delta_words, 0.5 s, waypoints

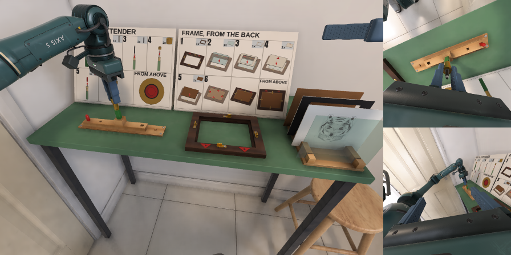R 207 45 261, -97 7 24, 25 18 95, 110. L -239 270 499, 0 100 0, -73 0 68, 18. Base. Camera 387, 0 61 79, 100 0 0

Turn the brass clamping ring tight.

R tipaway 0 L right 0 cw 18 close 18 B500500500
